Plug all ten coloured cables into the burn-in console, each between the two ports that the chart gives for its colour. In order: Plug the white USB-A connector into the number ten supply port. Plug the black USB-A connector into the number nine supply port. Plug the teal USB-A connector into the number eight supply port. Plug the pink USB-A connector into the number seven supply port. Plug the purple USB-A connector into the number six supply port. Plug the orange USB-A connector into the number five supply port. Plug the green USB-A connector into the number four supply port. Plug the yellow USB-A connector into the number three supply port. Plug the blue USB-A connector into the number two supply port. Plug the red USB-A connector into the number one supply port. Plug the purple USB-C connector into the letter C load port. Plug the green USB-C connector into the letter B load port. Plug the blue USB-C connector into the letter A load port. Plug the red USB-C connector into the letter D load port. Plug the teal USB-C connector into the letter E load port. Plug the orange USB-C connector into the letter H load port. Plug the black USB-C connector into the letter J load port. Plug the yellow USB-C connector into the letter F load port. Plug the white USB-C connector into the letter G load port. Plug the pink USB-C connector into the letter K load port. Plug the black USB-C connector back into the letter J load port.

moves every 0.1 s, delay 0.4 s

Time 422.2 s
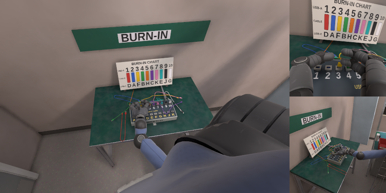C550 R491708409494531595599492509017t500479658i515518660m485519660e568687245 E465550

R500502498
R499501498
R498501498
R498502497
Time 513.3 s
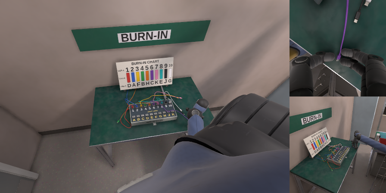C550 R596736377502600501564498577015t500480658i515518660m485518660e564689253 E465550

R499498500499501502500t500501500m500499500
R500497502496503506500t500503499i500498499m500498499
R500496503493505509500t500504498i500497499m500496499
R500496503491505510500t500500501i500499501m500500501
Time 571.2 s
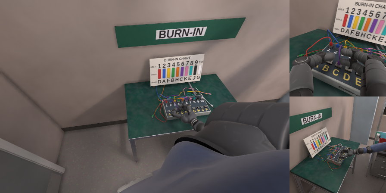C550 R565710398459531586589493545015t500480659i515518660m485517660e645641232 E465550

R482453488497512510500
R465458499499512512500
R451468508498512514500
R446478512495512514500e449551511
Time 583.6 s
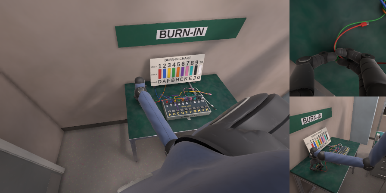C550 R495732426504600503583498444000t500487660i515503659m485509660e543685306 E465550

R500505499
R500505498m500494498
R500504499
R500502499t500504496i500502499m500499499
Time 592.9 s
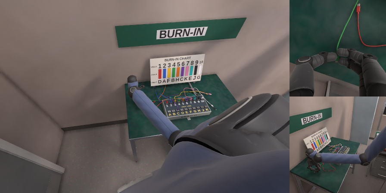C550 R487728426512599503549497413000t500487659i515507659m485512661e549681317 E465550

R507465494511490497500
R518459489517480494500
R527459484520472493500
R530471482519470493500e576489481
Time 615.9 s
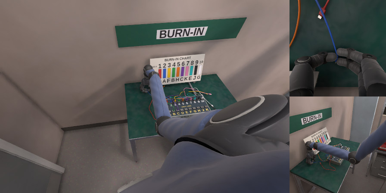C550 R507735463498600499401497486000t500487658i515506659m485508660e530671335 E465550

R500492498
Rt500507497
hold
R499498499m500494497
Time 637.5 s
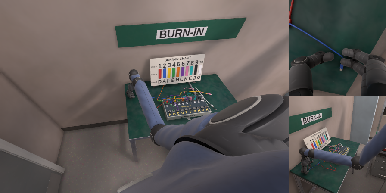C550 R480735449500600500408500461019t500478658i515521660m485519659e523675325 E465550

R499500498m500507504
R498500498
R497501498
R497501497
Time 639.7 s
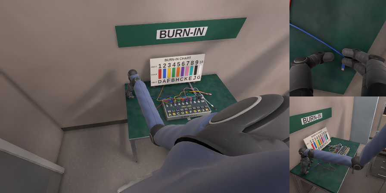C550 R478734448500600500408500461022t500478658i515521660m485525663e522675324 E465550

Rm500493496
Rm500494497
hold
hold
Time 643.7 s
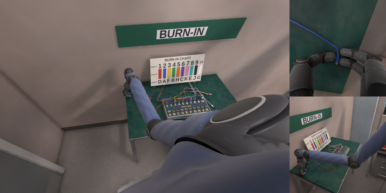C550 R471735451501600497405499468009t500483659i515515660m485515660e518671331 E465550

Rt500501499i500498499m500499499
Rt500504498i500498498m500497499
R500499499t500505498i500498498m500496499
R500499499m500496499
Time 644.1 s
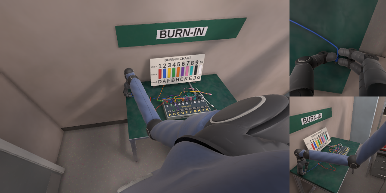C550 R471736451501600497405499468002t500486659i515509661m485511660e518671331 E465550

R500500499t500504498i500497499
Rm500496499
R500499498
Rt500504498
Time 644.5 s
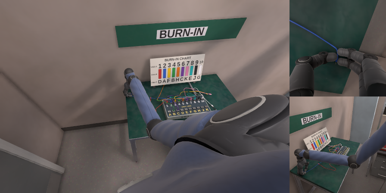C550 R471736451501600497405499468000t500487658i515508659m485510659e518671331 E465550

hold
hold
hold
R500498499t500505497i500497498m500496498
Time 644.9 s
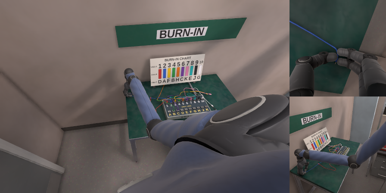C550 R471736451500600497405499468000t500488658i515507659m485509659e518671331 E465550

R500496499
R500495499i500496498
R500494499
R499493499
R499493499
Rm500495498
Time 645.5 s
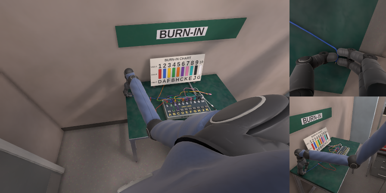C550 R471735451501600497405499468000t500488658i515507659m485509659e518671331 E465550

R500497498
hold
hold
R500497499501496500500t500505497
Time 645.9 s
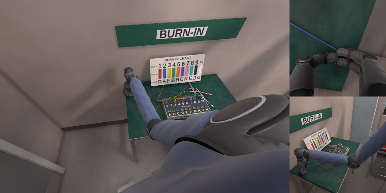C550 R471733451501600497405499468000t500488658i515507659m485509659e518671331 E465550

R500494500502490500500
R501490501503482501500
R502485502502474501500
R503481503501465501500
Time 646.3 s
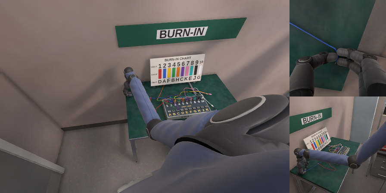C550 R471733451501600497405499467000t500488658i515507659m485509659e518671331 E465550

R503477503500459500500
R504476502500456500500
R505474502502456499500
R507472500506457498500
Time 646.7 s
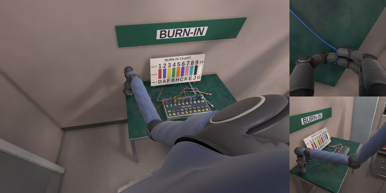C550 R472729452500600500420500439000t500488658i515507659m485509659e518671331 E465550

R509470497510458497500
R510470496513458499500
R509470496515461501500
R508476497517476502500
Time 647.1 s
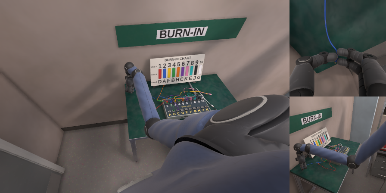C550 R474719454501600503474503404000t500488658i515507659m485509659e515670331 E465550

R506482497518490504500
R506486497518497506500
R505486497519498507500e584511489
R505487497519498507500e594505491
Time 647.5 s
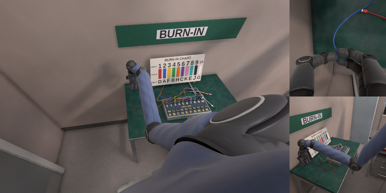C550 R477706453495597523531523408000t500488658i515507659m485509659e519675323 E465550

R503487497519498508500e594497493
R502487497519498508500e588489495
R503488496519498508500e579485495
R503488496519498508500e571482497
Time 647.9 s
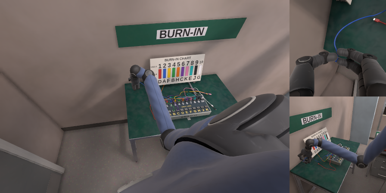C550 R479700453487587547535549420000t500488658i515507659m485508659e552680318 E465550

R504488497520499508500e564480500
R504487498522500509500e552481499
R505488497522500509500e536488493
R505487497523500509500
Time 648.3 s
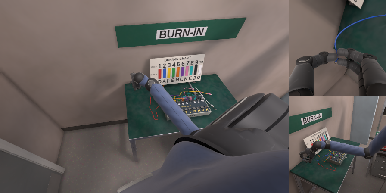C550 R480695453478570567532571437000t500488658i515507659m485508659e585675317 E465550

R505485498527501510500e519494494
R505483498531502512500e517488508
R507480500535502513500e510486520
R507478500538501514500e495489528
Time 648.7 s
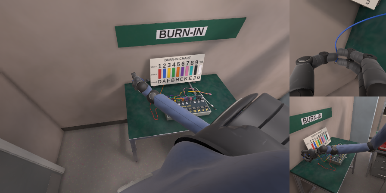C550 R480689453470545584524589461000t500488658i515507659m485508659e600669315 E465550

R507476500540501514500e476497531
R507474500540501514500e456510521
R505476500538501513500e441520509
R503482498529501510500
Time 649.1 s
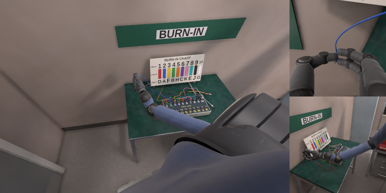C550 R482680454467499594508600503000t500488658i515507659m485508659e604664322 E465550

R501489497518501506500
R501498497505501502500
R501507497493501499500e510496502
R500520495481502495500e531490500
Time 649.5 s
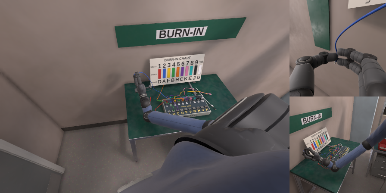C550 R484670454472446579491584554000t500488658i515507659m485508659e586669327 E465550

R498531494472502491500e540487496
R496538492467502489500e540485495
R494539492464502488500
R493541493462502488500
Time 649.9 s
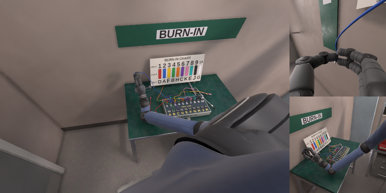C550 R485671453473445579490583554000t500488658i515507659m485508659e589668328 E465550

R494543495461502488500
R494543496462503489500
R495542496463506490500e492502504
R495539496465507492500e479512497
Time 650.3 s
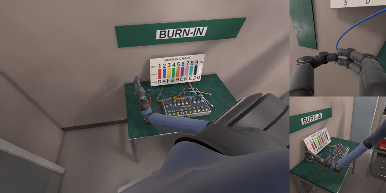C550 R483690452472493596506599509000t500488658i515507659m485508659e602663326 E465550

R495535497468507493500e469519492
R497530498475507495500e467518494
R498527497483506497500e471515494
R498519497490504499500e477511494
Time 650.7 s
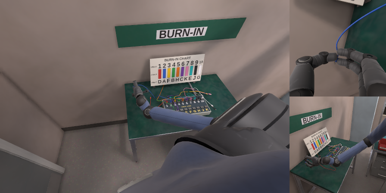C550 R480711450481547586518588456000t500488658i515507659m485508659e599664327 E465550

R498513498494503500500
R498506499
hold
hold
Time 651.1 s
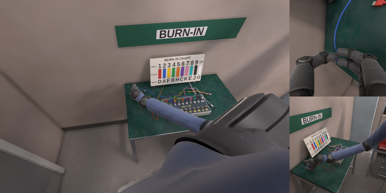C550 R480724449493572569517569430000t500488658i515507659m485508659e589669326 E465550

hold
hold
Rt500504498i500499499m500497499
Rt500499500i500504500m500503500
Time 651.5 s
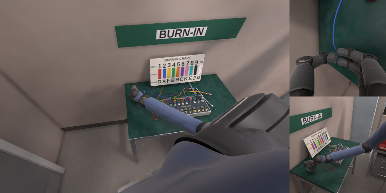C550 R480727449494574566515567427000t500488658i515507659m485508659e586670325 E465550

R500499498t500493501i500510501m500508501
Rt500492501i500510500m500509500
Rt500493500i500509500m500508500
Rt500497500i500504500m500504500
hold
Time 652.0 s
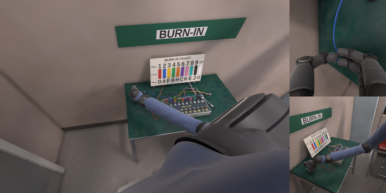C550 R480727449494575566515566427000t500487658i515509659m485510660e586670325 E465550

hold
hold
hold
hold
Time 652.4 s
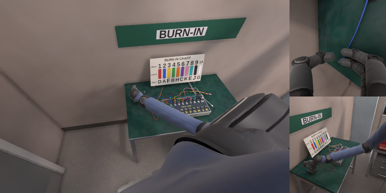C550 R480728449494574566516566427016t500480658i515518660m485518660e586670325 E465550

hold
hold
hold
hold
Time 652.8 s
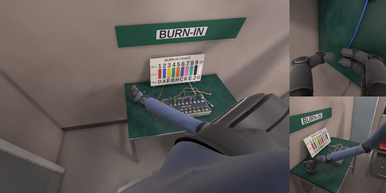C550 R480728449494574566515566427016t500480659i515518660m485518660e586670325 E465550

hold
R499497499497503500500
R498495500493507501500
R495493501488512503500e460515493
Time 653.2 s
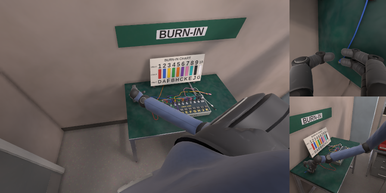C550 R480728449494574566516566427016t500480659i515518660m485518660e586670325 E465550

R492493502483517505500e442517495
R490494503479520505500e424516496
R490497502477521505500e413511498
R490498502477522505500
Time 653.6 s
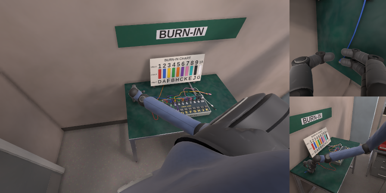C550 R479727449497579561509561422016t500480659i515518660m485518660e577674323 E465550

R490499502477522505500
R490499501479520505500
R491499501481518504500
R494499500486513502500
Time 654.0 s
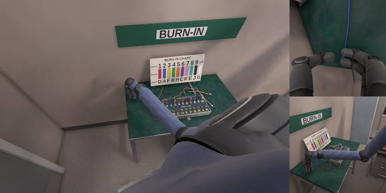C550 R476726450503594535480535408016t500480659i515518660m485518660e544679322 E465550

R496499500492508501500
R498499499496504500500
hold
hold
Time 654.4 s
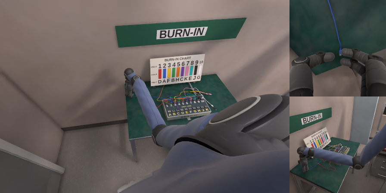C550 R473727450501600505453505412016t500480659i515518660m485518660e520674327 E465550

hold
hold
hold
R501498499
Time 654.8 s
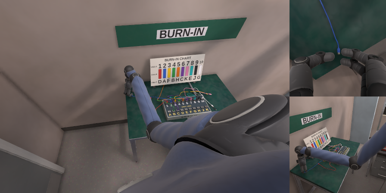C550 R472727450500600500449500414016t500480659i515518660m485518660e518673328 E465550

hold
hold
hold
R500500498
R501502498500498500500
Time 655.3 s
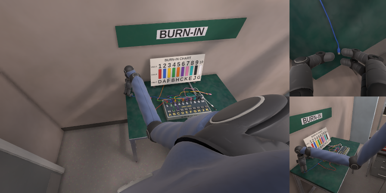C550 R472727450500600500449500414016t500480659i515518660m485518660e518673328 E465550

R502503497500496501500
R502503497501495501500
R502503497501495501500
R502503497500496501500
R502503497500496501500
